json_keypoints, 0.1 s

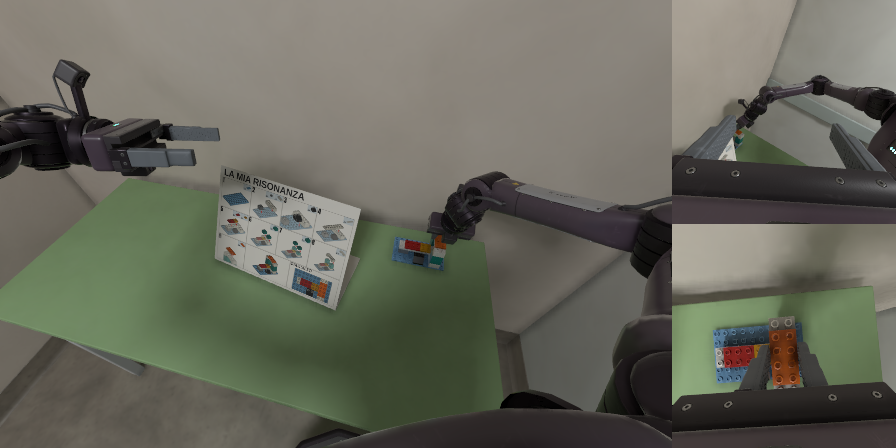R 556 -470 98, 34 -20 -92, -51 -86 0, 32. L 536 69 517, -21 -98 -7, -94 18 30, 110. Base. Head -16 48. Camera 132 -22 751, 64 -18 -75, -28 -96 0
{"right": {"points": [516.1, -445.7, 209.0, 569.5, -447.4, 98.4, 543.3, -491.8, 98.5]}, "left": {"points": [561.0, 186.1, 525.8, 475.0, 80.6, 536.6, 597.0, 57.4, 498.1]}, "base": [0.0, 0.0, 0.000], "head": [-0.279, 0.839]}

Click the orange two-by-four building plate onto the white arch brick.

{"right": {"points": [516.6, -446.1, 207.9, 573.2, -441.7, 97.2, 539.9, -498.2, 97.3]}, "left": {"points": [561.4, 185.9, 525.5, 475.4, 80.5, 536.3, 597.4, 57.2, 497.9]}, "base": [0.1, -0.2, 0.000]}
